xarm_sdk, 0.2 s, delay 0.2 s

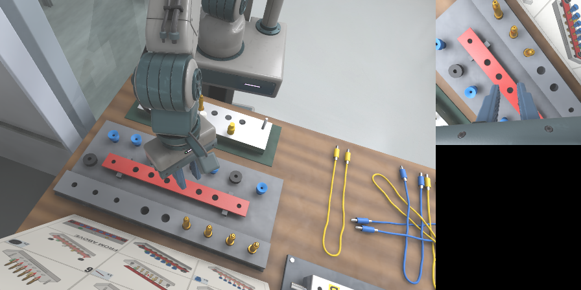R 598 28 106, 12 15 -98, 75 -66 -1, 24. Camera 812 80 588, -53 -2 -85, -18 98 9
arm.set_servo_cartesian([597.6, 27.8, 106.4, -179.4, -10.8, 48.5])
arm.set_gripper_position(184)

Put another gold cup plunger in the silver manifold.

arm.set_servo_cartesian([656.1, 37.3, 97.7, -180.0, -1.4, 38.9])
